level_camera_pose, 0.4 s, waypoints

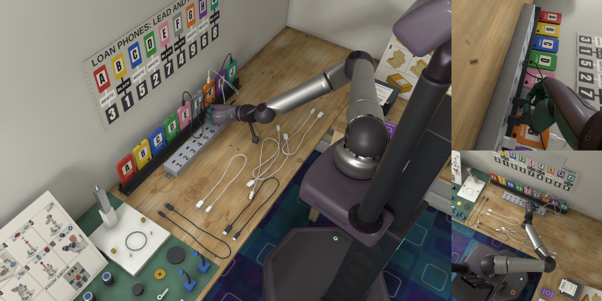R -51 1102 1119, -44 50 75, -89 -11 -45, 0, tips 17 39 105, 19 53 108, 6 43 70, -10 41 63, -21 39 56. Base. Camera 1168, 0 76 65, 100 0 0
R487776530456550575411489455000t500500500i500500500m500500500r500500500l500500500 B500500500

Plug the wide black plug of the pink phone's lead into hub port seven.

R487775530456549575411489455010t501489503i499511500m500500503r500500503l500500503
